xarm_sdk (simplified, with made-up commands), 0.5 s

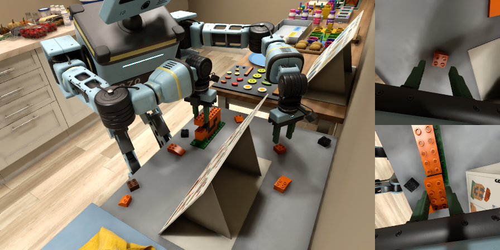R 387 98 109, 0 0 -100, 92 39 0, 31. L 620 282 60, -1 0 -100, -22 -97 1, 48. Base. Camera 1032 -372 652, -69 43 -58, 58 81 -8
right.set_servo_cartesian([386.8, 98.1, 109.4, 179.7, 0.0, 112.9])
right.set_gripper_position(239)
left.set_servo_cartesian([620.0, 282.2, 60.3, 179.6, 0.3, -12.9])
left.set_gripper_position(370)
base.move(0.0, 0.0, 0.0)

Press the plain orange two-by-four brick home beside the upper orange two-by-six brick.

right.set_servo_cartesian([388.8, 95.6, 102.4, 179.7, 0.0, 112.4])
right.set_gripper_position(1)
left.set_servo_cartesian([620.2, 281.3, 60.3, 179.6, 0.3, -12.9])
base.move(-0.1, 0.2, 0.0)
